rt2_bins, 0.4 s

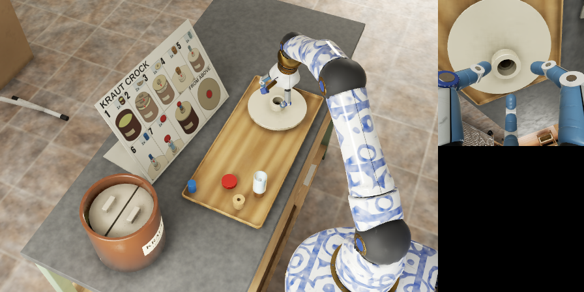R 460 -475 934, 15 -17 -97, 62 -75 23, 64, tips 0 -40 147, 34 20 147, -34 20 147. Base. Camera 154 560 2068, 27 -54 -80, -90 -43 -2

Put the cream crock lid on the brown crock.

0 127 128 108 128 128 128 147 128 130 128 125 126 128 131 127 128 128 128 128
